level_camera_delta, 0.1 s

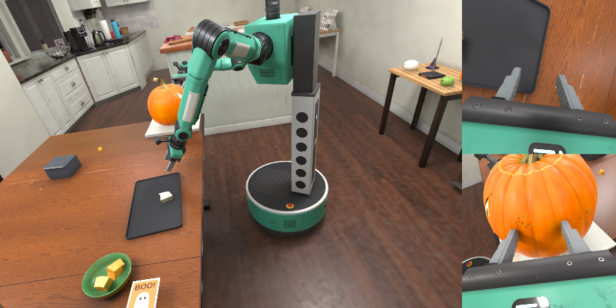R -426 516 1677, -24 42 -87, -96 1 27, 70. L -366 631 967, -55 83 13, -23 -30 93, 58. Base. Camera 1489, -7 54 84, 99 12 0

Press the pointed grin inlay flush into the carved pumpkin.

R500501497500499500499 L502494435496494473500 B500500500
